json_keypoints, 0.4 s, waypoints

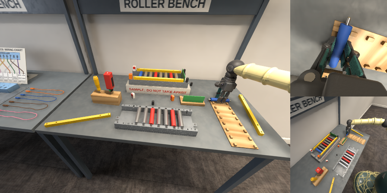R 886 -323 32, -1 0 -100, -99 -13 1, 25. Base. Camera 135 21 543, 77 20 -61, 25 -97 0
{"arm": {"points": [887.9, -322.6, 151.5, 908.3, -319.7, 31.2, 864.0, -325.8, 31.9]}, "base": [0.0, 0.0, 0.000]}

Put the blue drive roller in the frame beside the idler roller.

{"arm": {"points": [869.1, -291.0, 223.3, 878.4, -289.7, 103.3, 858.6, -292.4, 103.4]}, "base": [-0.2, 0.0, 0.000]}
